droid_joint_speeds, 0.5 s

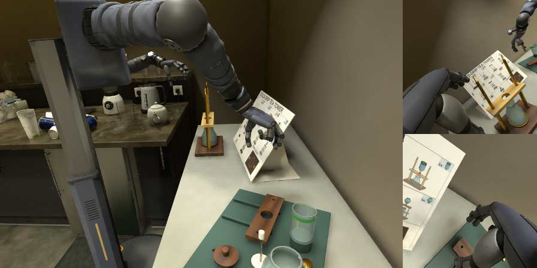R joints 87 72 -122 114 29 -61 104, 469 -403 1046, -1 0 -100, 83 -56 0, 67, tips 15 6 124, 24 88 125, 6 88 125, -10 40 66, -21 39 60. L joints -17 48 20 120 108 -60 -47, 405 256 1191, 20 -52 -83, -53 65 -54, 96, tips 15 12 123, 21 -106 124, 4 -106 125, -13 -107 122, -28 -104 102. Torso joints 925. Camera 27 -992 1383, 34 86 -37, 92 -39 -7

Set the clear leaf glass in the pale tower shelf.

[-0.08, 0.38, 0.04, -0.37, 0.11, 0.54, -0.45, 0.30, 0.000, 0.000, 0.000, 0.000, 0.000, 0.000, 0.000, 0.000, 0.000, 0.000, 0.000, 0.000, 0.000, 0.000, 0.000, 0.00, 0.00, 0.00, 0.00, 0.00, 0.00, 0.00, 0.00, 0.000, 0.000, 0.000, 0.000, 0.000, 0.000, 0.000, 0.000, 0.000, 0.000, 0.000, 0.000, 0.000, 0.000, 0.000, 0.000]
